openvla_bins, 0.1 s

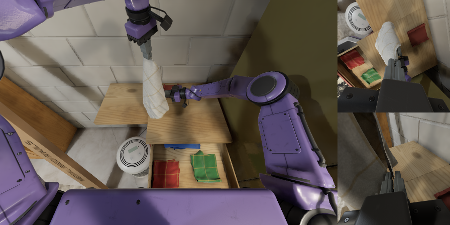R -42 -114 695, -93 -3 38, 25 -79 56, 7. L -85 -230 447, 0 40 92, 57 -75 33, 2. Base. Head 0 54. Camera 1531, 0 -58 -81

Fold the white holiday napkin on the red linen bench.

128 128 128 128 128 128 11 128 128 128 128 128 128 0 128 128 128 128 128
